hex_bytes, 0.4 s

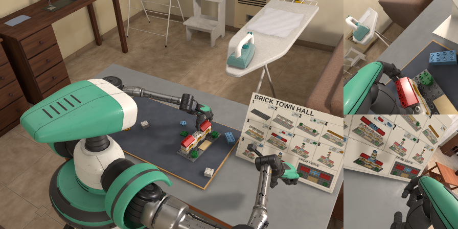R 334 1046 807, 0 100 1, 88 0 48, 19, tips 17 23 106, 17 70 108, 6 43 74, -10 40 66, -21 39 60. L 69 1068 1192, -2 100 3, -66 1 -75, 62, tips 13 -8 124, 23 -85 125, 5 -85 125, -11 -43 56, -22 -42 50. Base. Camera 1148, -5 64 77, 100 8 0

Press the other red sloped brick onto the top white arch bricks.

800800800800800800CDE8008008008008008008008008008008008008008008007FF8068048008008004527F482D8007F57BF8028017C7803800800800800800800800800800
